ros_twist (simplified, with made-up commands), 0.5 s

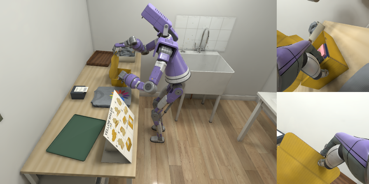R 534 -33 1093, 44 8 -90, 88 15 44, 0, tips 15 37 125, 21 54 126, 4 51 126, -13 50 122. L 433 112 867, 31 -22 -92, -3 97 -24, 9, tips 15 -32 124, 21 -55 126, 4 -56 126, -13 -58 122. Base. Camera 63 1488 1796, 12 -79 -60, -99 -16 3

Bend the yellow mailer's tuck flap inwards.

right_twist: {linear: {x: -0.046, y: -0.002, z: -0.021}, angular: {x: 0.11, y: -0.65, z: 0.00}}
right_gripper: {position: 0.000}
right_thumb: {thumb_x: 0.002, thumb_y: 0.026, thumb_z: -0.010}
right_index: {index_x: 0.000, index_y: -0.018, index_z: -0.008}
right_middle: {middle_x: 0.002, middle_y: -0.008, middle_z: -0.004}
right_ring: {ring_x: 0.003, ring_y: -0.008, ring_z: -0.004}
left_twist: {linear: {x: 0.000, y: 0.000, z: 0.000}, angular: {x: 0.00, y: 0.00, z: 0.00}}
left_gripper: {position: 0.000}
left_thumb: {thumb_x: 0.004, thumb_y: -0.046, thumb_z: -0.016}
left_index: {index_x: -0.002, index_y: 0.020, index_z: -0.010}
left_middle: {middle_x: 0.000, middle_y: 0.005, middle_z: -0.006}
left_ring: {ring_x: 0.002, ring_y: 0.009, ring_z: -0.001}
cmd_vel: {linear: {x: 0.000, y: 0.000}, angular: {z: 0.000}}
